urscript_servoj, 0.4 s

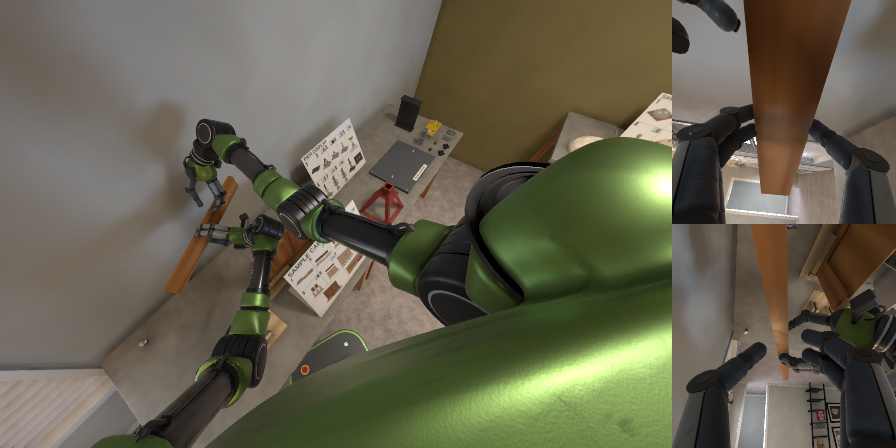R joints -19 53 48 41 -76 159, 685 117 439, -35 31 -89, -65 -76 -1, 37, tips 0 -28 146, 12 27 146, -12 27 146. L joints -30 16 79 -51 -90 90, 620 168 370, 50 86 1, 8 -4 -100, 50, tips 0 33 144, 12 -35 147, -12 -35 147. Torso joints 816. Base. Camera 96 -33 1046, 45 -25 -86, -48 -88 0
servoj([-0.3289, 0.9326, 0.8441, 0.7115, -1.3321, 2.7734]) # right
rq_move(180) # right
set_thumb([0.000, -0.028, 0.146]) # right
set_index([0.012, 0.027, 0.146]) # right
set_middle([-0.012, 0.027, 0.146]) # right
servoj([-0.5266, 0.2759, 1.3822, -0.8823, -1.5688, 1.5702]) # left
rq_move(154) # left
set_thumb([0.000, 0.033, 0.144]) # left
set_index([0.012, -0.035, 0.147]) # left
set_middle([-0.012, -0.035, 0.147]) # left
set_torso([0.816])
set_base([0.000, 0.000, 0.0000])

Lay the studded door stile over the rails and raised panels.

servoj([-0.3290, 0.9320, 0.8456, 0.7116, -1.3326, 2.7740]) # right
rq_move(179) # right
set_thumb([0.000, -0.027, 0.146]) # right
set_index([0.012, 0.026, 0.146]) # right
set_middle([-0.012, 0.026, 0.146]) # right
servoj([-0.5392, 0.2982, 1.3605, -0.8951, -1.5595, 1.6277]) # left
rq_move(183) # left
set_thumb([0.000, -0.001, 0.131]) # left
set_index([0.012, -0.006, 0.139]) # left
set_middle([-0.012, -0.005, 0.138]) # left
